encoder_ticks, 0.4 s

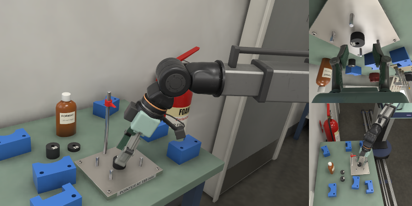R joints 35 88 121 72 -2 -64 4, 656 -434 58, 32 -26 -91, 63 78 0, 53. Torso joints 651. Camera 1034 25 472, -65 -64 -42, -74 67 13
2448,3046,121,72,2029,1325,2093,53,651

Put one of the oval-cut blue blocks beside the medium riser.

2440,3082,157,110,2126,1292,1869,56,651
